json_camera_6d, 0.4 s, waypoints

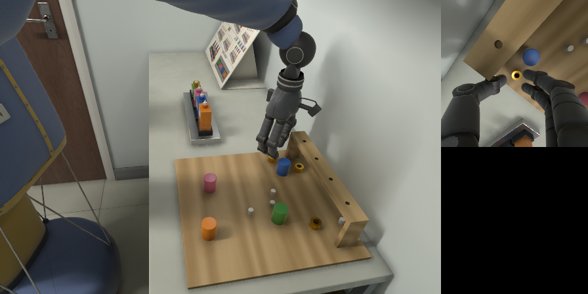R 152 -4 779, -6 78 62, -63 45 -63, 29, tips 0 -27 176, 15 25 178, -15 26 178. Base. Camera 531, 5 -78 -62
{"arm": {"position": [0.152, -0.004, 0.779], "rotation": [0.773, 0.429, -0.467, -0.632, 0.455, -0.628], "gripper": 0.029, "thumb": [0.000, -0.027, 0.176], "index": [0.015, 0.025, 0.178], "middle": [-0.015, 0.026, 0.178]}, "base": [0.000, 0.000, 0.000]}

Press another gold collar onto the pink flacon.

{"arm": {"position": [0.151, 0.000, 0.783], "rotation": [0.772, 0.426, -0.472, -0.633, 0.454, -0.627], "gripper": 0.030, "thumb": [0.000, -0.026, 0.176], "index": [0.015, 0.025, 0.178], "middle": [-0.015, 0.025, 0.178]}, "base": [0.000, 0.000, 0.000]}
